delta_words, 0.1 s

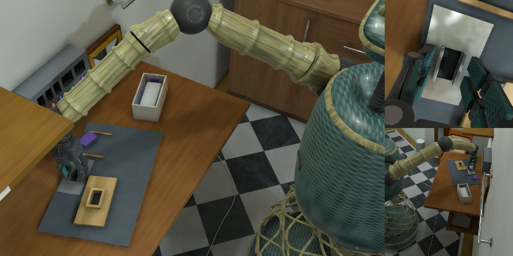R -380 1101 770, 0 100 0, 98 0 -19, 46. Camera 1142, 0 76 65, 100 0 0

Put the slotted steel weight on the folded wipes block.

R down 6 tipaway 0 open 1
